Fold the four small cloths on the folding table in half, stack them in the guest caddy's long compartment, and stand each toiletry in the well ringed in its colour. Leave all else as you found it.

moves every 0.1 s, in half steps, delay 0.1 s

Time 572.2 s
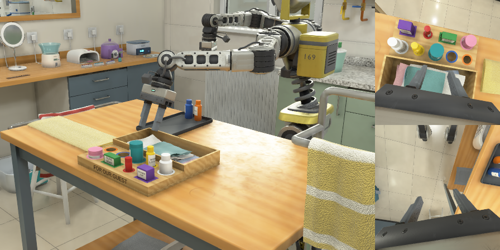C517 R524590761500600499471499404075e581536806 L469603582472592471429500570051e556550594

L520500582
L520502584502502500500
L519502586502512500500e504502499
L517502586500524500500e506504499
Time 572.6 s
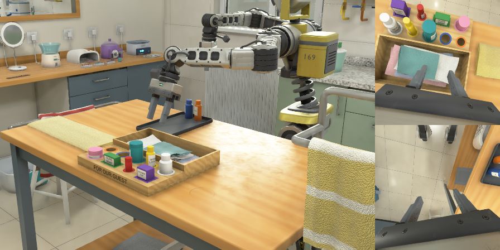C517 R524590761500600500471499404075e581536806 L474603600472592472430500571051e558550594

L517502588500530500500e504500499
L520502590501534498500e498500500
L518502592501534498500e490504502
L518502592500534500500
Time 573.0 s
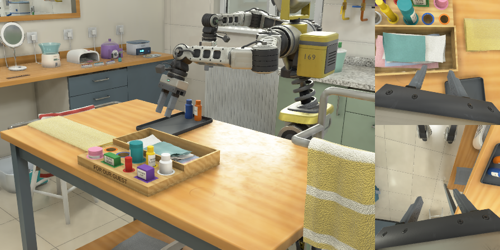C517 R524590761500600500471499404075e581536806 L478603620466592479449500586051e559550594

L520500592500534500500
L521500594500534500500
L519502594502532500500
L520502592502532500500e464504513
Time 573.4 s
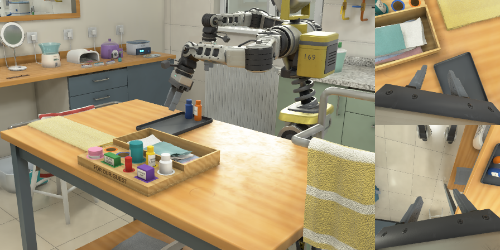C517 R524590761500600500471499404075e581536806 L483603638462592487469501595051e554549595

L520502592500534500500
L520500592500534500497
L520500590502532500500
L521502587500532500500
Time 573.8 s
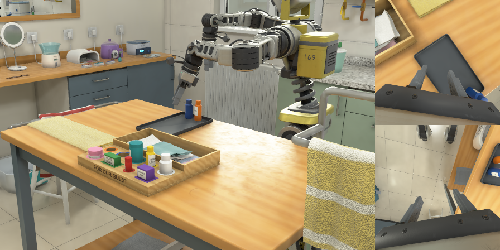C517 R524590761500600500471499404075e581536806 L488604662460592499498500600048e545549598

L521502587500534500500
L519500588500534500500
L521500585500532500500
L520502582502528500500
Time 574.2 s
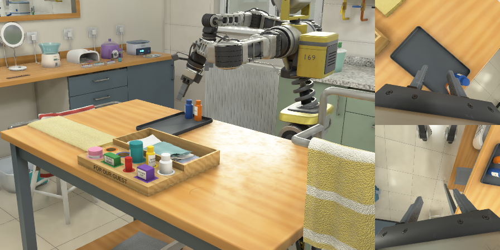C517 R524590761500600500471500404075e581536806 L492604681461592508523501597048e532549605

L519506578502518500500
L516512572e435498561
L512532559e446498558
L508548541
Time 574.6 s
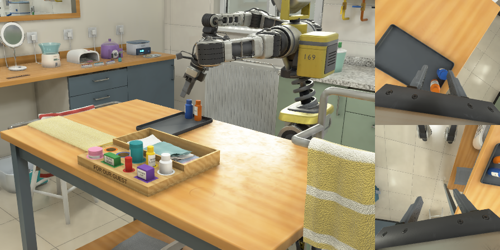C517 R524590761500600500471499404075e581536806 L496606698462592513534500594048e518549617

L505560519
L503560505
L502546500
L500528500
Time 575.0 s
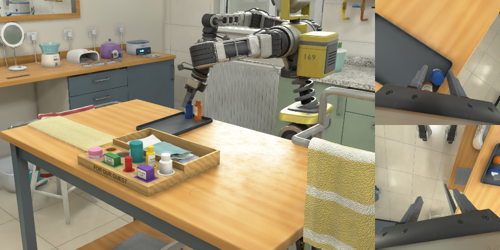C517 R524590761500600500471499404075e581536806 L498618702462592513533500594048e513552624

L500514500
L500506500
hold
hold
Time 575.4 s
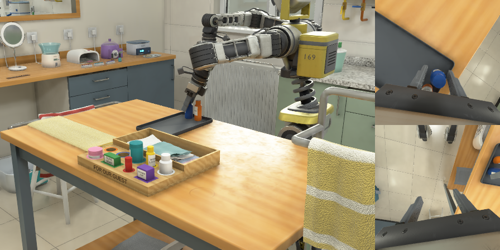C517 R524590761500600499471499404075e581536806 L498622702462592513533500594048e512554625

L500500500
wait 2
L500500502500500500497
hold
L500500502500500500497
hold
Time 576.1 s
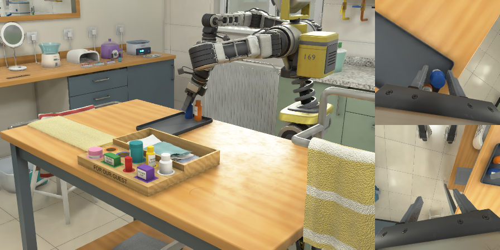C517 R524590761500600499471499404075e581536806 L498622702462592513533500594043e512554625

L500500500500500500497
hold
L500500500500500500497
hold
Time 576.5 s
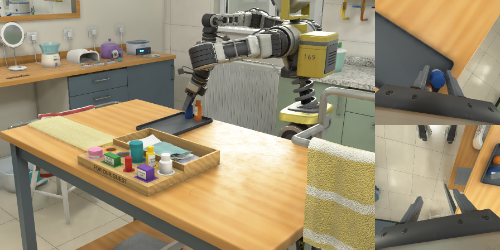C517 R524590761500600499471499404075e581536806 L498622702462592513533500594037e512554625

L500500500500500500497
hold
L500500500500500500497
hold
L500500500500500500497
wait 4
L500496500
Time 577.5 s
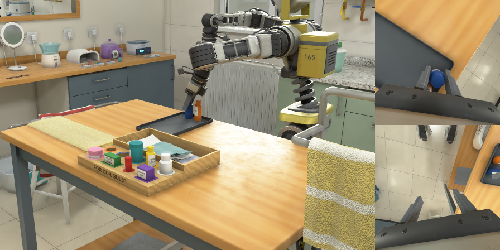C517 R524590761500600499471499404075e581536806 L498622702462592513533500594033e512554625

L500490500
L500468500
L500448500
L499438496
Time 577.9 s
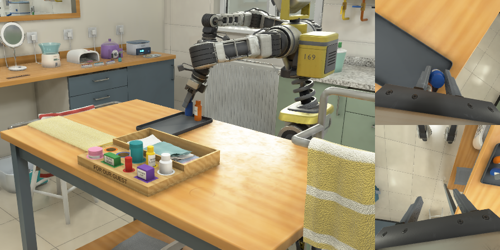C517 R524590761500600499471499404075e581536806 L498617702462592513533500594033e512553625

L495438489
L489448472500496498500
L480464453500492500500
L475482438500486500500
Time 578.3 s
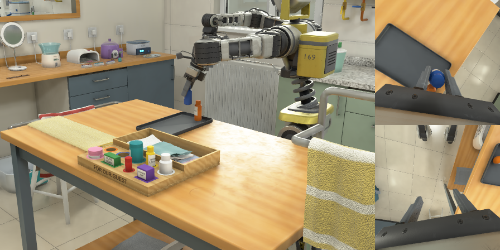C517 R524590761500600499471499404075e581536806 L496605698463592513532500595033e516549620

L473494430500480500500
L470500427500478500500
L469502425498476500500
L469502425498476500500
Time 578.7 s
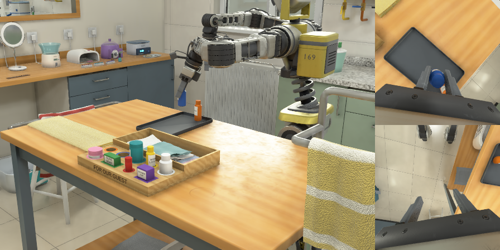C517 R524590761500600499471499404075e581536806 L489603682461592507517500599033e526549609

L469500423500476500500
L467500422500476500500
L468500421500476500500e541504476
Re500500500 L468500421500476500500e538508480
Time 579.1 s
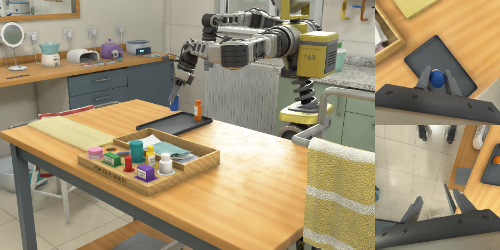C517 R524590761500600499471499404075e581536806 L482604665461592499499500600033e536549602

L466500420499476502500
L468500419499476502500
L470502419500476500500
L468500419500478500500
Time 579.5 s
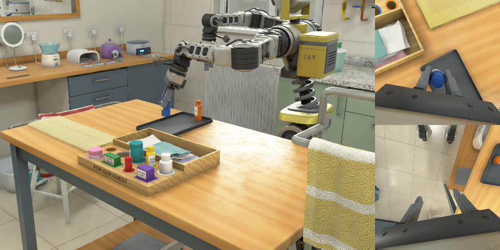C517 R524590761500600499471499404075e581536806 L476604649461592493482500598033e544549598

L466500420500476500500
L468500421500476500500e510504498
L468502419500476500500e508508498
L468500419498476500500e502504500
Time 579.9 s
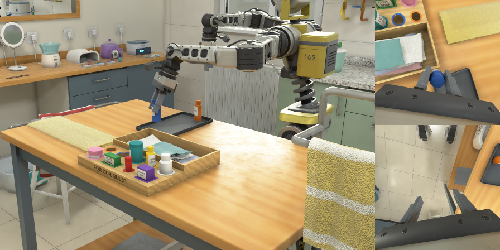C517 R524590761500600499471499404075e581536806 L468604629463592485462500593033e547549597

L469500423498476500500e496500501
L471500425500478500500
L471500423500478502500
L471500425499476502500
